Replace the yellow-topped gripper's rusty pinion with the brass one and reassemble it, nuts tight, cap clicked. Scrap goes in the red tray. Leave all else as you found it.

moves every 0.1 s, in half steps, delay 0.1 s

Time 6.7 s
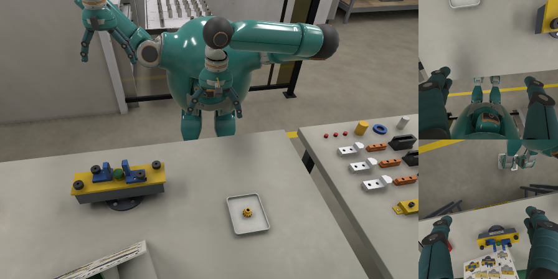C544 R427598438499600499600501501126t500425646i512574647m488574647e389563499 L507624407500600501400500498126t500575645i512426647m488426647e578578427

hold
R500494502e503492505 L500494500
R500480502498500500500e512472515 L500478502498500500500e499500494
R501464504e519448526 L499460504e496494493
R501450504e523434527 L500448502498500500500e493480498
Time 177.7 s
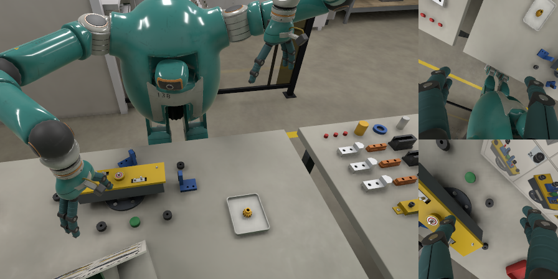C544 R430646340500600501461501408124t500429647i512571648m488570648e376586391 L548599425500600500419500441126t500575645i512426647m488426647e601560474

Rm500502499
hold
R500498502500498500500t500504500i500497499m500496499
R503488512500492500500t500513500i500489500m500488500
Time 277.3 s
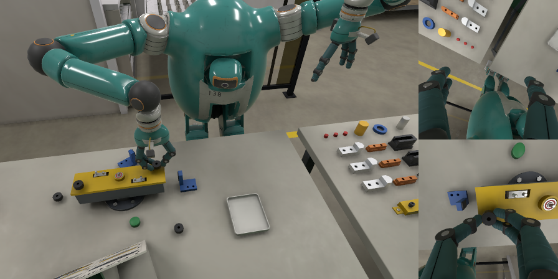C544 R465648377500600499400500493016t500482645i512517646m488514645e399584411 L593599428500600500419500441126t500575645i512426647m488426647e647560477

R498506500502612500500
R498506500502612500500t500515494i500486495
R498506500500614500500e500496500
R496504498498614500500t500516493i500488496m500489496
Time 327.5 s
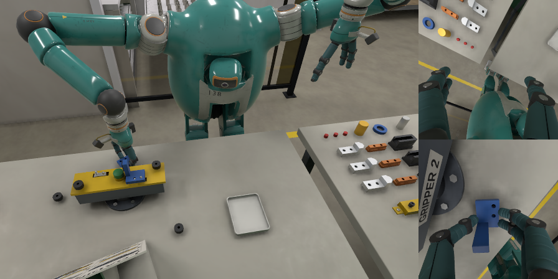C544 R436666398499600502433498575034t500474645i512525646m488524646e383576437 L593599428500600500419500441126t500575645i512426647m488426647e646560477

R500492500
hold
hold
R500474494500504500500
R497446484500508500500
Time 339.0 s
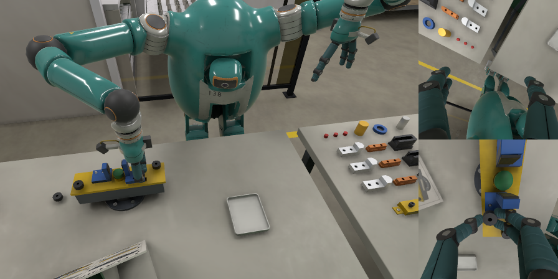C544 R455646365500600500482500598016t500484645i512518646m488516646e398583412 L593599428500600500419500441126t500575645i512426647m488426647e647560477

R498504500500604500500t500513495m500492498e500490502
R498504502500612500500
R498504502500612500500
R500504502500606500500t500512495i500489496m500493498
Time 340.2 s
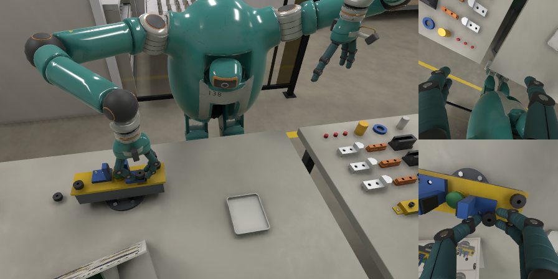C544 R455646366500600500589500546025t500479645i512522646m488520646e397581413 L593599428500600500419500441126t500575645i512426647m488426647e647560477

R502498498500400500500
R502498498500390500500e502498498
R500498498500388500500m500501500
R500498498500396500500
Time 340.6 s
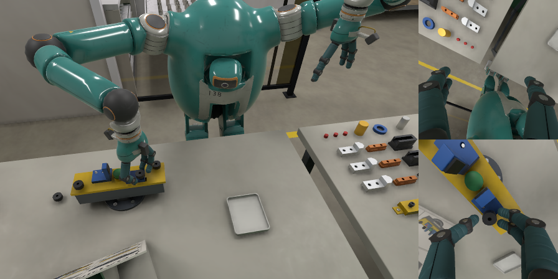C544 R455645365500600500534500594032t500475645i512524646m488524646e398582413 L593599428500600500419500441126t500575645i512426647m488426647e647560477

R502498500500408500500t500504500i500497500m500497500
R502498500500430500500t500505500i500496500m500496500
R500500500500456500500t500505500i500496500
R500500500500480500500t500505500i500496500m500496500
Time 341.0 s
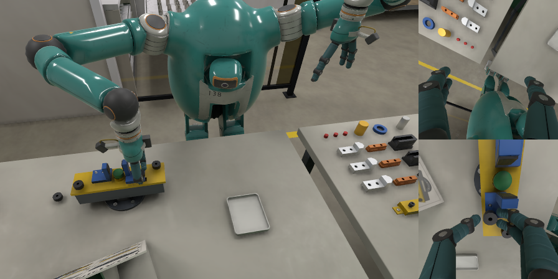C544 R455645365500600500475500597026t500479645i512522646m488521646e398582412 L593599428500600500419500441126t500575645i512426647m488426647e647560477

R500500500500500500500i500496500m500496500
R500500500500528500500t500501500i500501500m500501500
R500500500500556500500t500507497i500495498m500496498
R498500500500582500500t500517493i500488496m500488496e500490502
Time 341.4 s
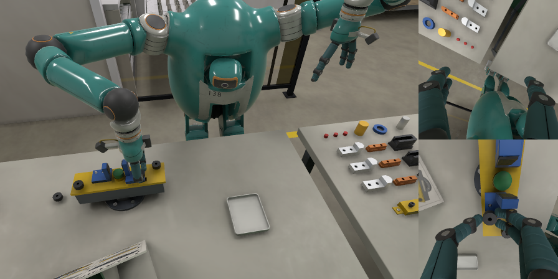C544 R455645365500600500484500599021t500482645i512520646m488520646e398582412 L593599428500600500419500441126t500575645i512426647m488426647e647560477

R498500500500600500500t500524488i500481493m500481493
R498500502500610500500t500523488i500481493m500481493
R500500502500610500500i500481493m500481493
R500498502500604500500t500521489i500482493m500482493
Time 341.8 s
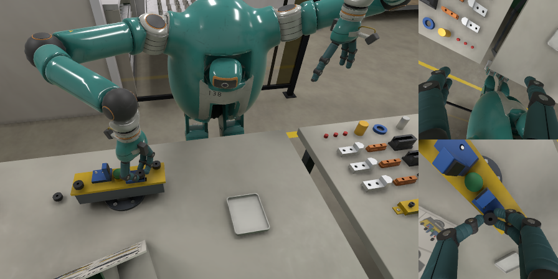C544 R455645366500600500555500584015t500485644i512518646m488517645e397581413 L593599428500600500419500441126t500575645i512426647m488426647e647560477

R500500502500592500500t500516493i500487495m500487495
R500500500500566500500t500506498i500495499m500496499
R500498500500538500500t500499500i500501500m500501500
R500500500500518500500t500498500i500502500m500502500
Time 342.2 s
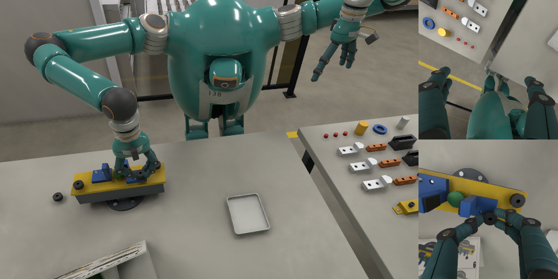C544 R455645366500600500592500540017t500484645i512518646m488518646e397581413 L593599428500600500419500441126t500575645i512426647m488426647e647560477

R500500500500502500500t500498500i500503500m500503500
R500500500500476500500t500497500i500504500m500504500
R500500500500450500500t500493500i500506500m500505500
R502500498500422500500i500503500m500503500e502496498
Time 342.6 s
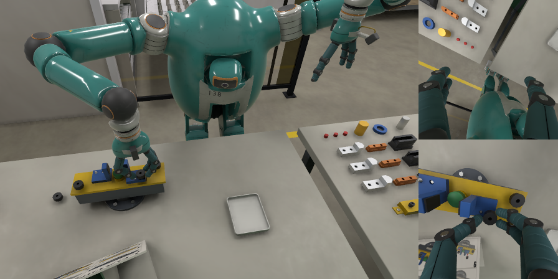C544 R455645366500600500588500547024t500481645i512522646m488522646e397581413 L593599428500600500419500441126t500575645i512426647m488426647e647560477

R502500498500400500500
R502500498500390500500t500498501m500500501
R500500500500390500500
R500502500500396500500
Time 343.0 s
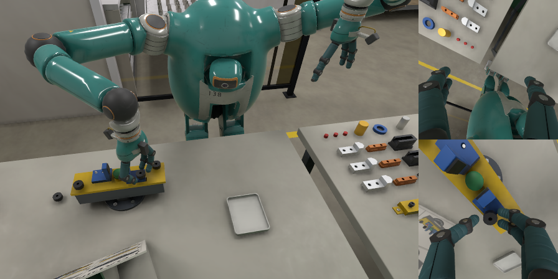C544 R455645365500600500534500594032t500475645i512524646m488524646e398581413 L593599428500600500419500441126t500575645i512426647m488426647e647561477

R502500500500406500500t500504500i500497501m500496500
R502500498500430500500t500506500i500496501m500494500
R500500498500456500500i500496500
R500500500500480500500t500505500i500494500m500495500
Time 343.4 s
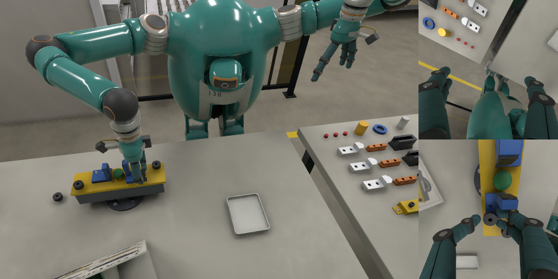C544 R455645365500600500475500597025t500479646i512522647m488521647e398582412 L593599428500600500419500441126t500575645i512426647m488426647e647561477

R500500500498500500500t500503499i500497499m500497499
R498502500498528500500t500511495i500492497m500491496
R498502500500556500500i500493497e500492502
R498500500500582500500m500491497
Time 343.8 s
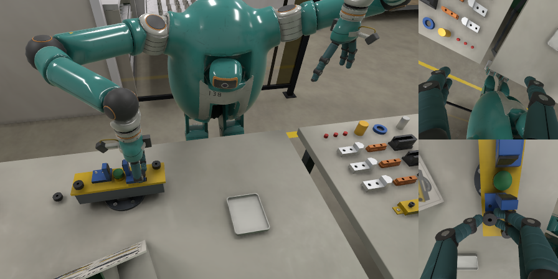C544 R455645365500600499483500599018t500483644i512517646m488519646e397583412 L593599428500600500419500441126t500575645i512426647m488426647e647561477

R498498500500602500500t500512495i500491497m500488496
R498500502500610500500t500514494i500489496m500486495
R500498500500610500500t500516493i500488496m500485495
R500498500500604500500t500518492i500487495m500483494
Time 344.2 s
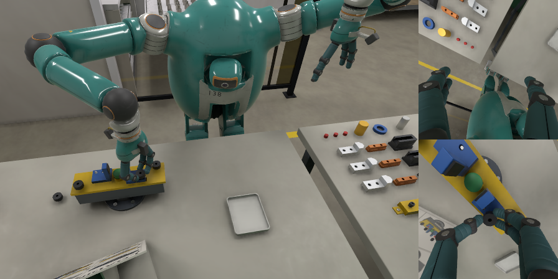C544 R455645366500600500555500584016t500484644i512516645m488518646e397582413 L593599428500600500419500441126t500575645i512426647m488426647e646560477

R500498502500592500500t500515493i500490496m500487495
R500498502500566500500t500505498i500497499m500496499
R500498500500538500500t500499500i500501500m500501500e502492500
R500500500500516500500t500498500i500503500m500502500
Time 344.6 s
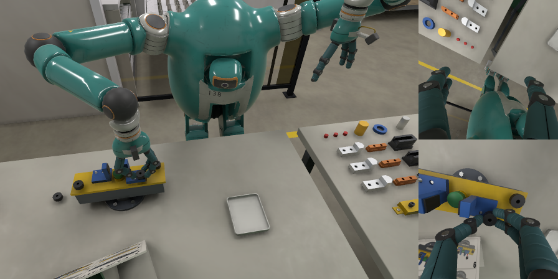C544 R455645366500600500592500539017t500483644i512516645m488519646e397581413 L593599428500600500419500441126t500575645i512426647m488426647e646560477

R500500500500500500500t500497500i500504500m500503500
R500500500500476500500t500496500i500504500m500504500
R500500498500452500500i500504500
R502502498500422500500i500502500m500501500
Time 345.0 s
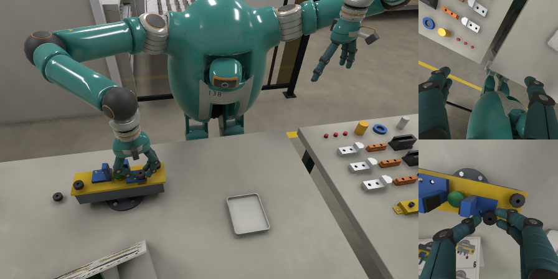C544 R455645366500600499588500547025t500479645i512520646m488522646e397581413 L593599428500600500419500441126t500575645i512426647m488426647e646560477

R502500498500400500500
R502500498500390500500t500498501i500501501m500501500
R500500500500390500500i500502501
R500500500500396500500t500498501e502498498
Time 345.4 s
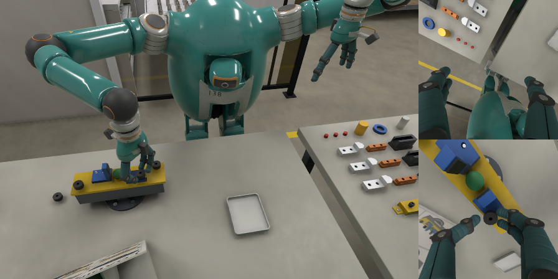C544 R455645365500600500534500594029t500477645i512522646m488524647e397582413 L593599428500600500419500441126t500575645i512426647m488426647e646560477

R502500500500406500500t500504500i500497500m500496500
R502500500500430500500t500505500i500495500m500495500
R500500500500456500500t500505500m500495500
R500500500500478500500t500503500i500495500m500495500
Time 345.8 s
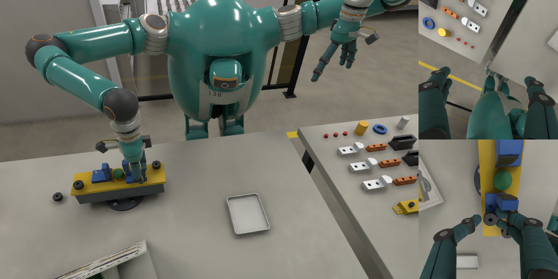C544 R455645365500600500475500597023t500480645i512520646m488521647e398582412 L593599428500600500419500441126t500575645i512426647m488426647e647561477

Rt500506498i500496499m500496499
Rt500513494i500491496m500490496
Rt500514494i500491496
R500500500500506500500t500513495i500490497m500489496
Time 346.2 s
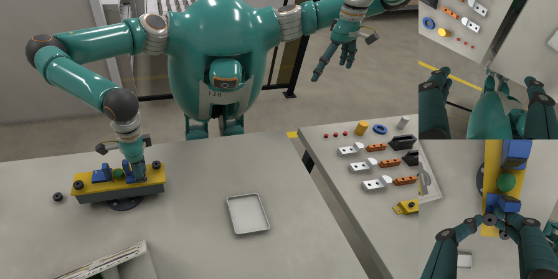C544 R455645365500600500469500595017t500484644i512517646m488518646e398582412 L593599428500600500419500441126t500575645i512426647m488426647e647561477

R500498500500528500500t500514495i500490497m500488496
R498498500500554500500i500489497m500487496
R498498500500582500500
R498498500500604500500t500513495i500490497m500488496
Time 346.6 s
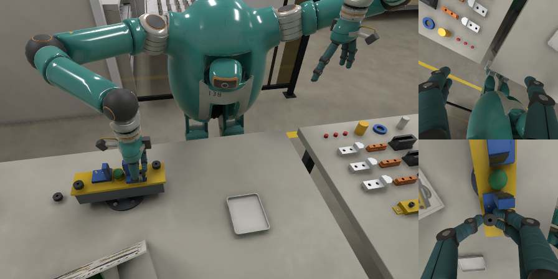C544 R455645365500600500497500600016t500484645i512516646m488518646e398582412 L593599428500600500419500441126t500575645i512426647m488426647e647561477

R500500500500612500500t500511496i500492497m500489497e500492502
R500500502500612500500m500490497
R500498502500604500500
R500500502500594500500t500507498i500495499m500494498
